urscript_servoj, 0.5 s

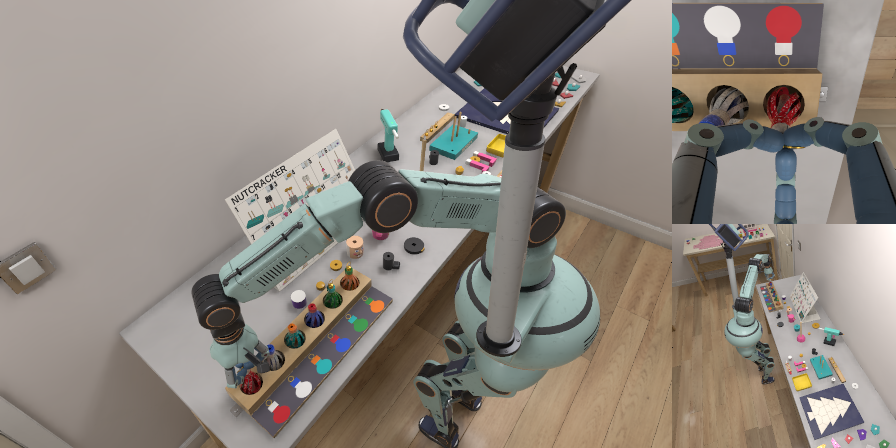R joints -62 55 57 -7 64 5, 302 585 104, 1 1 -100, 50 87 1, 3, tips 0 -9 129, 9 3 131, -8 6 125. Torso joints 282. Base. Camera -178 764 970, 49 -52 -70, -77 -64 -6
servoj([-1.0748, 0.9664, 0.9862, -0.1299, 1.1223, 0.0803])
rq_move(250)
set_thumb([0.000, -0.009, 0.129])
set_index([0.009, 0.003, 0.131])
set_middle([-0.008, 0.006, 0.125])
set_torso([0.282])
set_base([0.000, 0.000, 0.0000])

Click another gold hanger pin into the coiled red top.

servoj([-1.0733, 0.9660, 0.9831, -0.1236, 1.1314, 0.0758])
rq_move(255)
set_thumb([0.000, -0.008, 0.130])
set_index([0.005, 0.003, 0.130])
set_middle([-0.008, 0.005, 0.130])
set_base([0.000, 0.000, 0.0001])
